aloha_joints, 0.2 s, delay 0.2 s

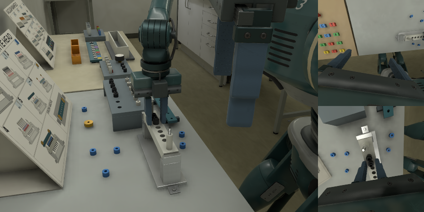R joints 109 11 -115 105 -76 66 -23, 379 1 99, 0 0 -100, -94 -33 0, 25. L joints 19 119 11 122 131 -99 33, 273 351 341, 0 0 -100, 0 -100 0, 110. Torso joints 409. Base. Camera 325 633 458, 7 -89 -46, -100 -7 0
[0.338, 2.082, 0.186, 2.121, 2.281, -1.736, 0.574, 1.00, 1.903, 0.199, -2.007, 1.838, -1.329, 1.144, -0.397, 0.22, 0.409, 0.000, 0.000, 0.000]

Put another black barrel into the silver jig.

[0.339, 2.082, 0.186, 2.122, 2.281, -1.737, 0.574, 1.00, 1.918, 0.206, -1.993, 1.842, -1.312, 1.159, -0.402, 0.26, 0.409, 0.000, 0.000, 0.000]
